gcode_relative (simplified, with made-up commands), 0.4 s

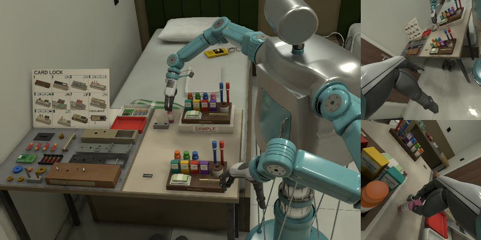R 370 -555 892, 16 -4 -99, 55 83 5, 15, tips 15 30 125, 24 60 126, 7 61 126. L 395 305 1102, 1 0 -100, -47 88 -1, 96, tips 15 12 123, 21 -106 124, 4 -106 125. Base. Camera 728 971 1854, -21 -80 -55, -95 31 -9

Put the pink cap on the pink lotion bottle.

T1 G91 G1 X1.3 Y-1.0 Z-1.4 A2.4 B5.7 C0.1 S0.5
